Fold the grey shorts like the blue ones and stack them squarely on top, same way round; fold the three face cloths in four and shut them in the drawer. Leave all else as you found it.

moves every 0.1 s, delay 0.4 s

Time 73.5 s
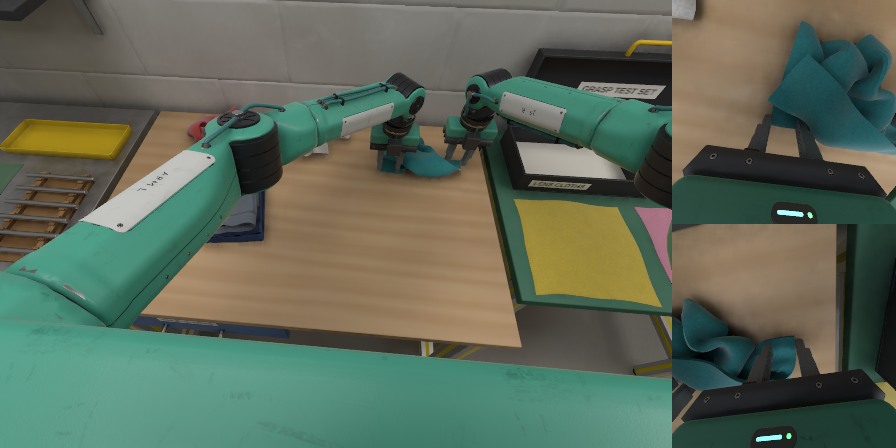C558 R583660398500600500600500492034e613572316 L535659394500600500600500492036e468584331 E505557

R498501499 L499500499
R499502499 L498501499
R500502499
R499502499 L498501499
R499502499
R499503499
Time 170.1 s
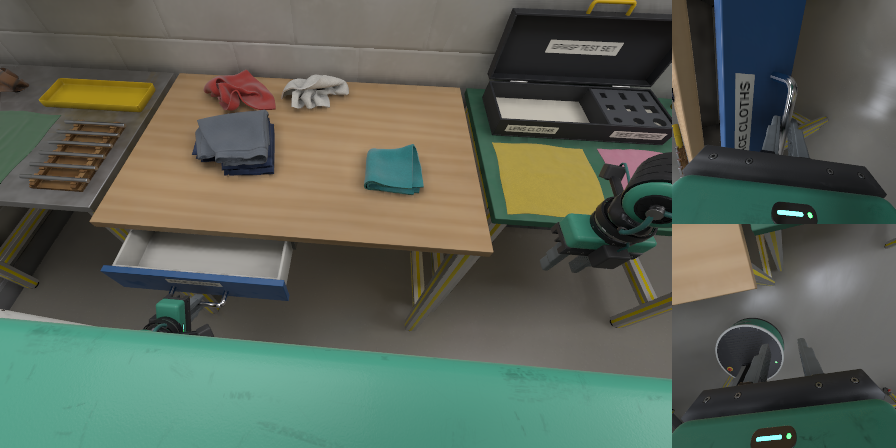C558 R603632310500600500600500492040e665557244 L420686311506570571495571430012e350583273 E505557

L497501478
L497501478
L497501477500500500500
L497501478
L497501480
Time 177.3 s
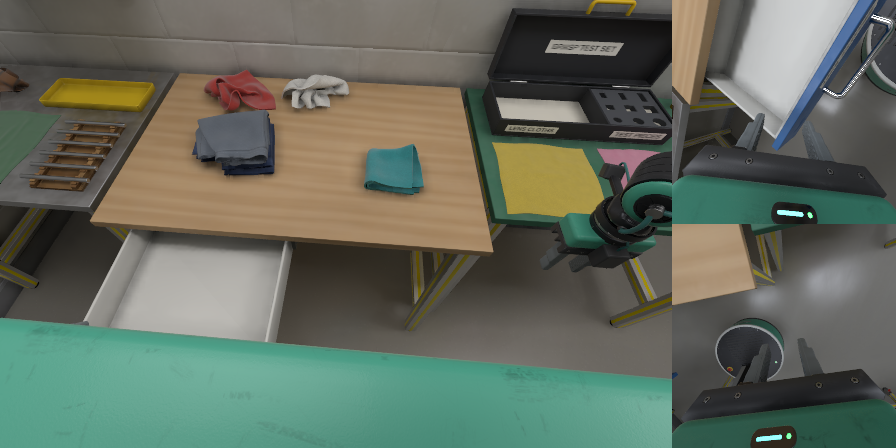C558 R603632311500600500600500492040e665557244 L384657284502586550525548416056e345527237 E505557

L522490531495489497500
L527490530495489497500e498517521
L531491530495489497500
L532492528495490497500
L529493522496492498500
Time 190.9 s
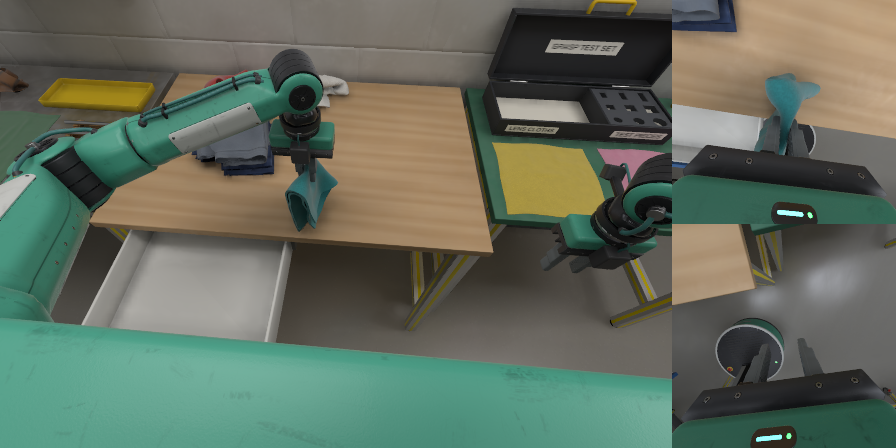C558 R603632310500600500600500492040e664557243 L486628358501600500600499492012e401591324 E505557

hold
hold
hold
hold
hold
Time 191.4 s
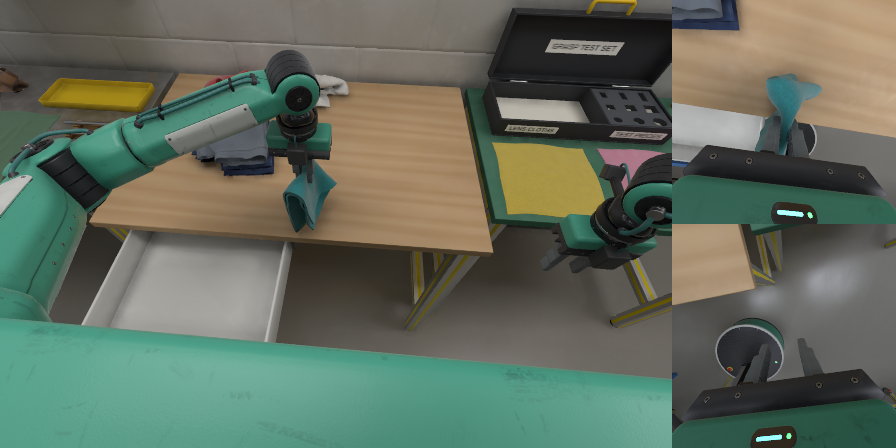C558 R603632310500600500600500492040e664557243 L485628357500600500600500492012e400591324 E505557

hold
hold
hold
hold
hold
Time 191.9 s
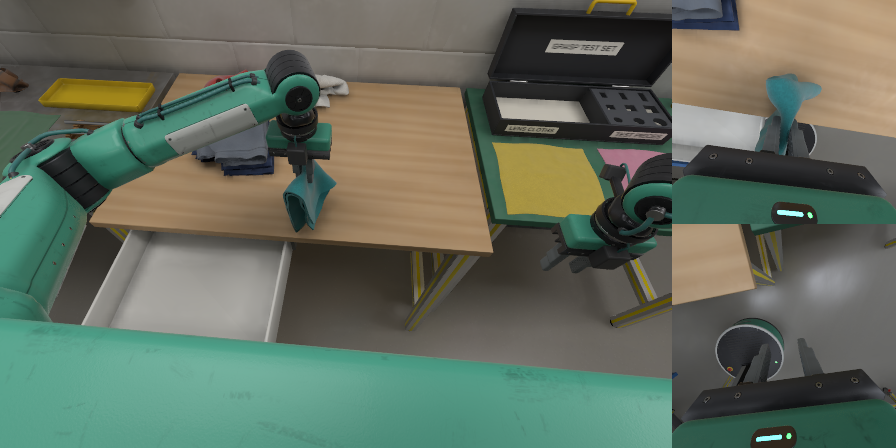C558 R603632310500600500600500492040e664557243 L485628357500600500600500492012e400591324 E505557

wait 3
L494499496
L488499493
L480500489
L475500487
L472499484
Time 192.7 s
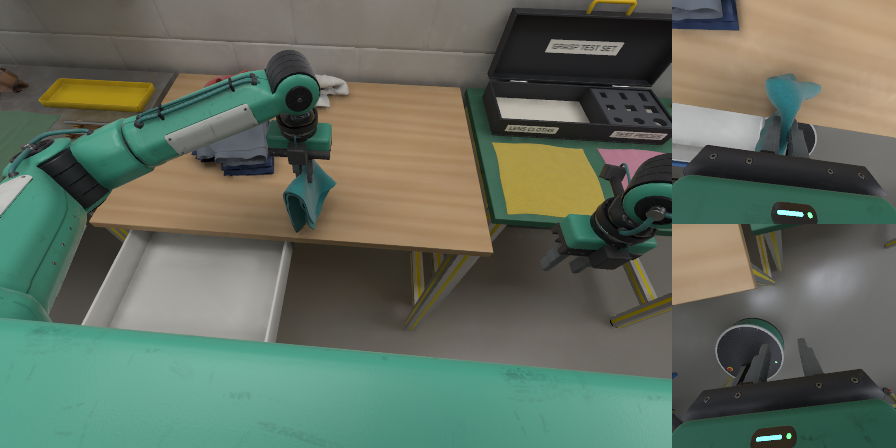C558 R603632310500600500600500492040e664557243 L485628357500600500600500492012e400591324 E505557

L471499483
L471500483
L472500483
L473500483
L474500483
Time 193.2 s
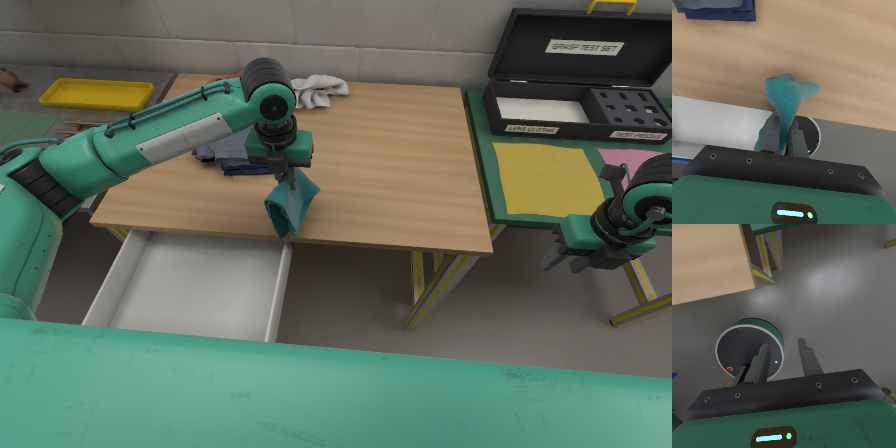C558 R603632310500600500600500492040e664557243 L475628352500600500600500492012e390591319 E505557

L475500483500500501500
L476500482
L476501482
L476501483
L478501483
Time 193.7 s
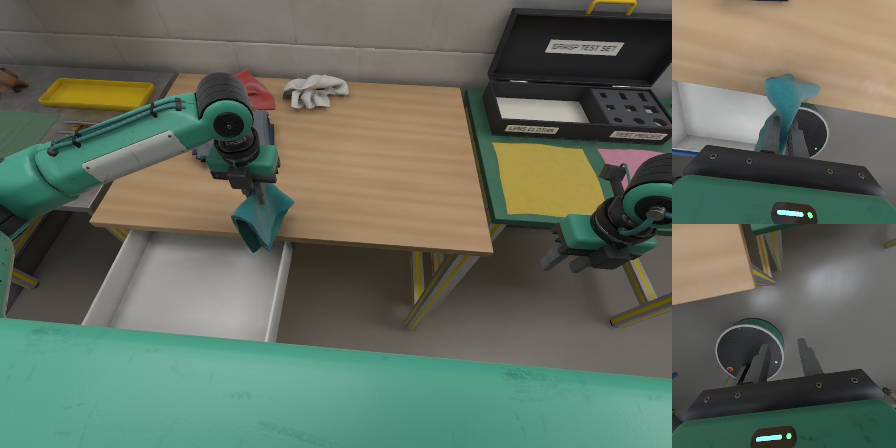C558 R603632310500600500600500492040e665557243 L461629343500600500600500492012e376590308 E505557

L479501483
L480501482
L481502482
L482506481
L482510480
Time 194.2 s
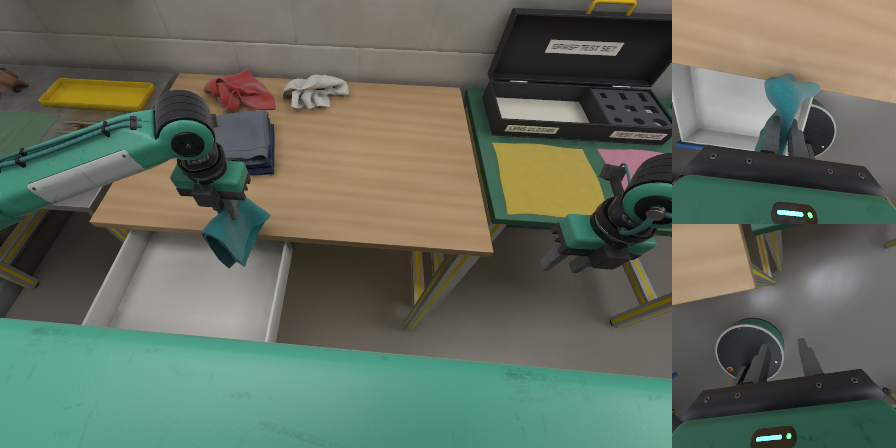C558 R603632310500600500600500492040e665557243 L449629334500600500600500492012e365587297 E505557

L483515479
L484518479
L484522480
L485524483
L486524487
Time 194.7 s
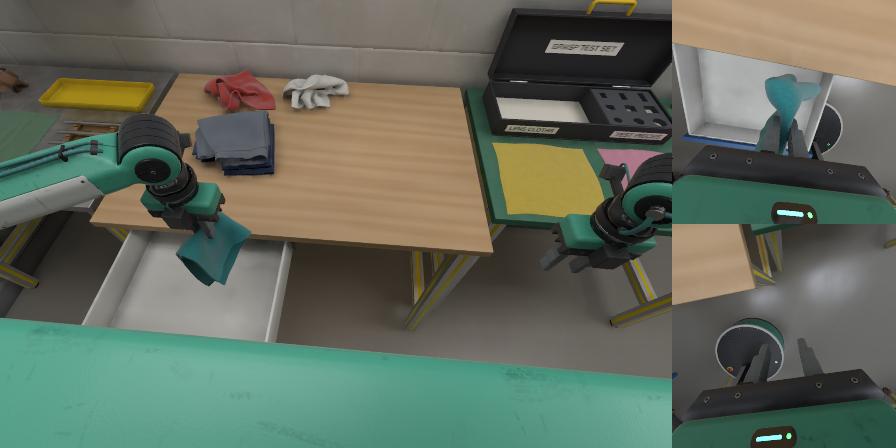C558 R603632310500600500600500492040e665557243 L439632325500600500600500492012e356582285 E505557

L488524491500500499500
L489526494500500498500
L490528496500500497500e496496491
L489527498500500497500
L488525499500500497500
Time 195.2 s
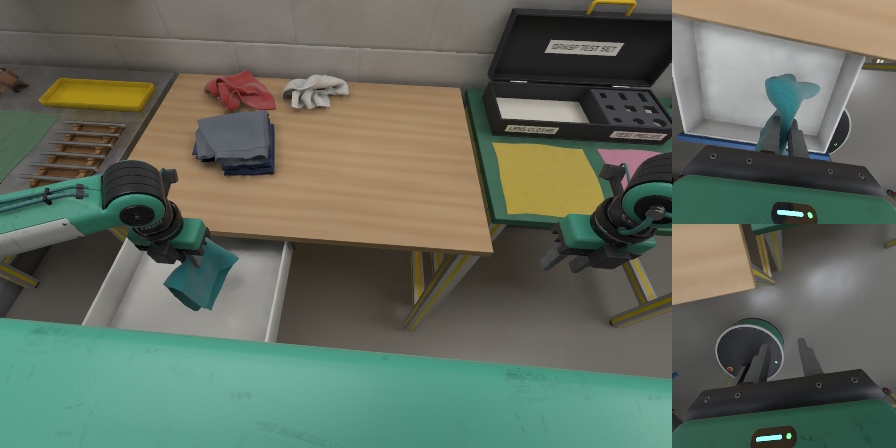C558 R603632310500600500600500492040e665557244 L431644316500600500600500492012e350579273 E505557

L483520500500500496500
L478514501500500494500
L475512501500500494500
L474511501499500494500
L474512502499500495500
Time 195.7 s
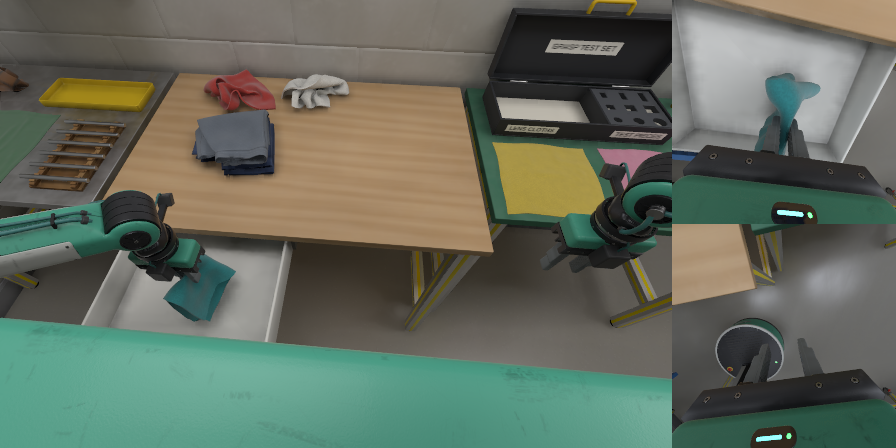C558 R603632310500600500600500492040e665557243 L425658314504600499600496492012e347578268 E505557

L474513502500500496500
L475514501500500496500
L475514501500500496500
L476515502500500496500
L477516502500500497500
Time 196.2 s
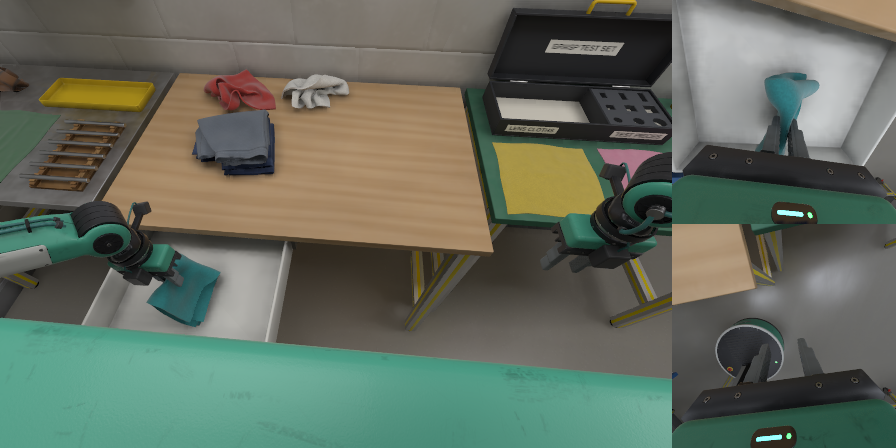C558 R603632310500600500600500492040e665557244 L413666315515599498599485492011e344570260 E505557

L478518501500500498500
L478519500500500498500
L480519501
L483517501
L488514500
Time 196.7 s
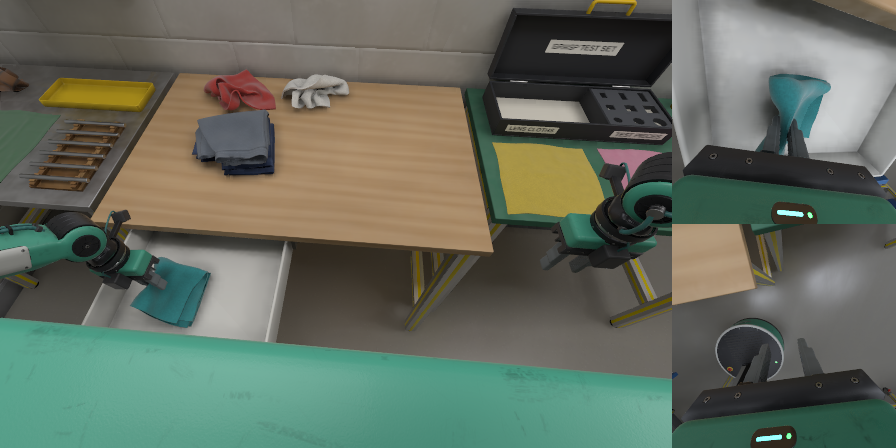C558 R603632310500600500600500492040e665557244 L400674316522598498597478492011e343567256 E505557

L491509500
L495504500500500500500
hold
L500500499
hold
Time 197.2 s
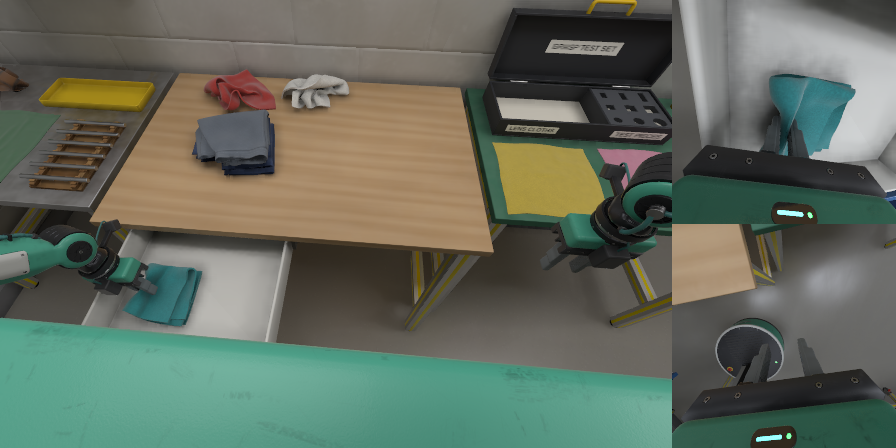C558 R603632310500600500600500492040e665557244 L390684317524597498597476492011e343569257 E505557

hold
hold
hold
L501500500
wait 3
L500499499500500503505
L498499499501500505534
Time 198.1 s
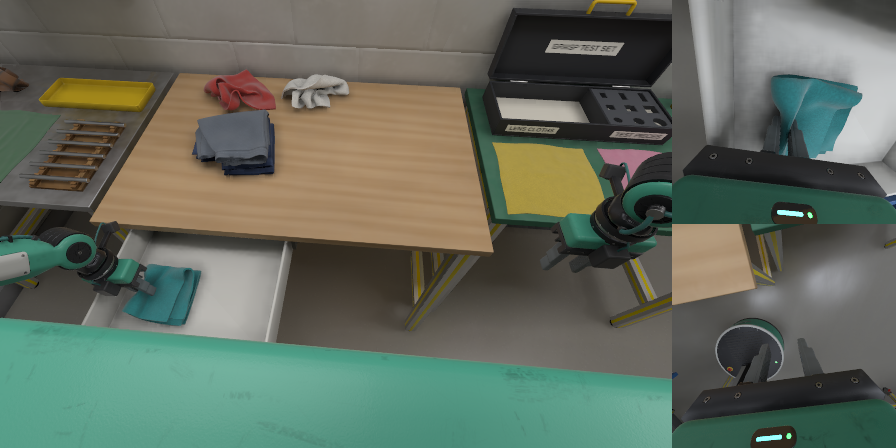C558 R603632310500600500600500492040e665557244 L389685317524597498597476492011e343570257 E505557

L491497500501500508500
L485494501501500511500
L488486501501500509500
L494478500501500506500
L497473499501500505500
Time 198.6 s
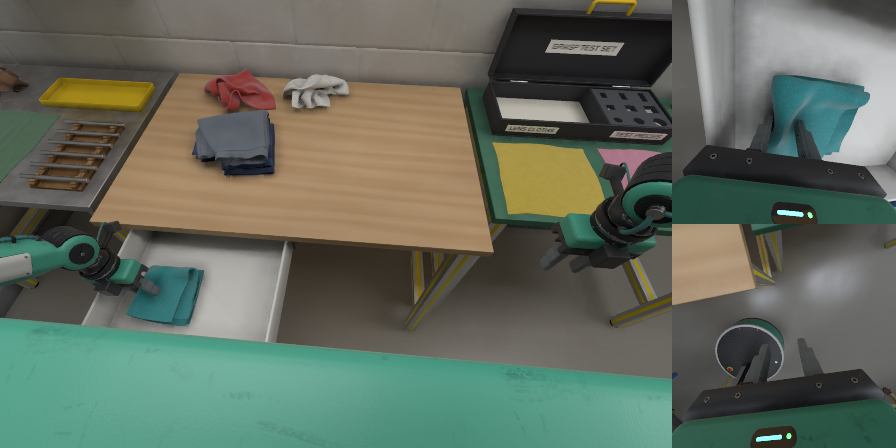C558 R603632310500600500600500492040e665557244 L388685317519598499598481492043e343570257 E505557

L500471499500500504500
L502470500500500503500
L504470501500500502500
L505471501500500502500
L507472502
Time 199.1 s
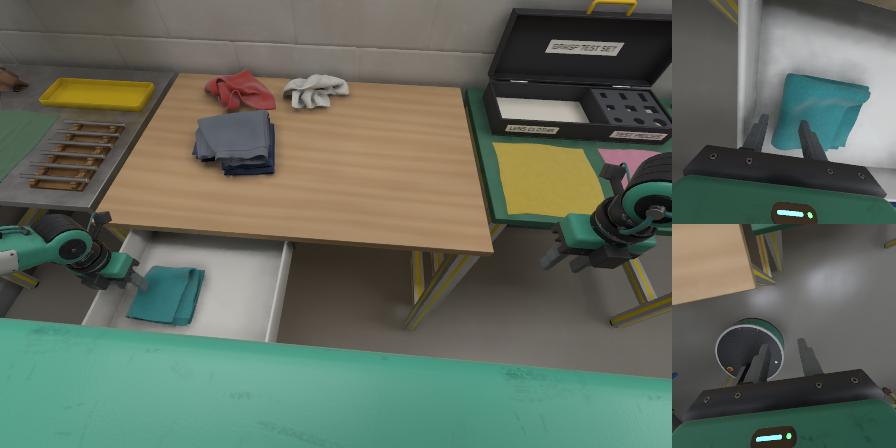C558 R603632310500600500600500492040e665557244 L384675317506600500600494492045e342565255 E505557

L509473502500500502500
L510475503
L511477504500500501500
L511480504500500501500
L513481504
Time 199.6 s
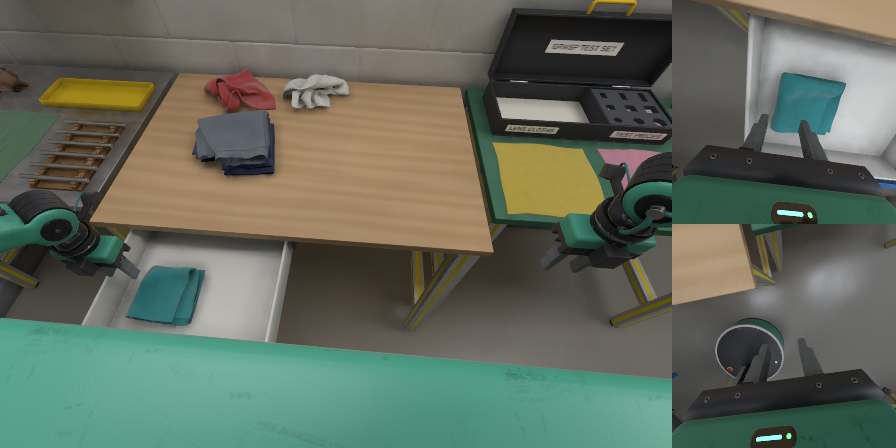C558 R603632310500600500600500492040e665557244 L386662318502600500600498492045e342559252 E505557

L515482506
L517482508
L519483509
L520484510
L522486510
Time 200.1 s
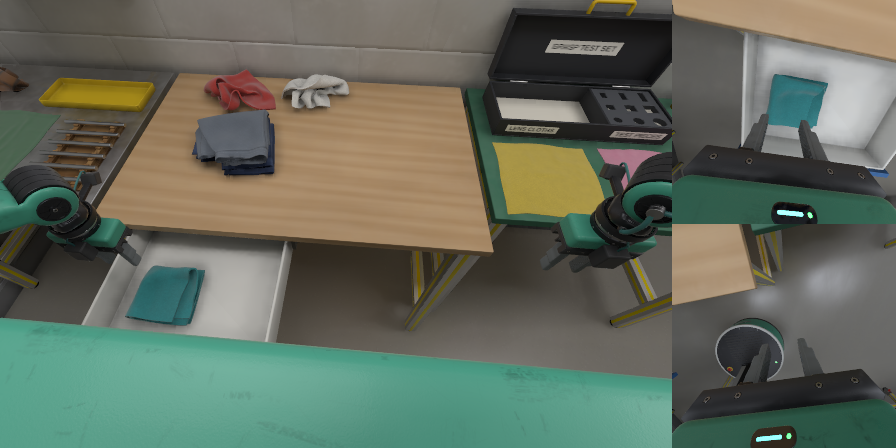C558 R603632310500600500600500492040e665557244 L393649321500600500600500492045e342558252 E505557

L524486512
L524488512e507516523
L524489513e508514525
L523491512e508515523
L519494509
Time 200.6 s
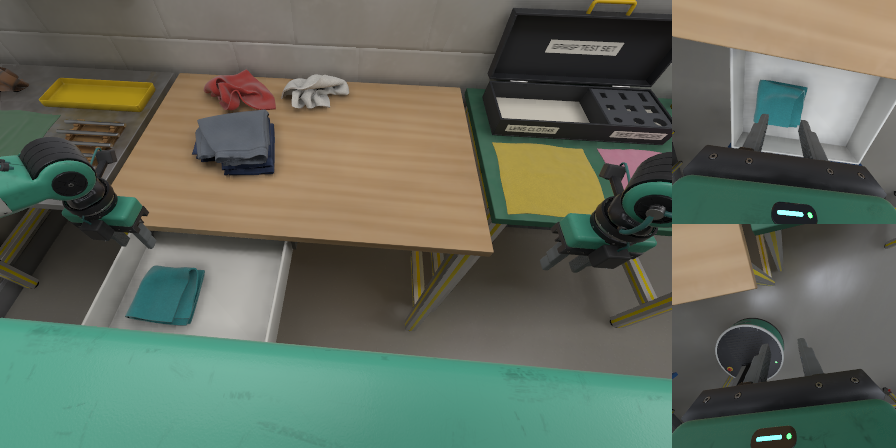C558 R603632310500600500600500492040e665557244 L403641327500600500600500492045e343564258 E505557

L513496506
L506497503
hold
L500499499
hold
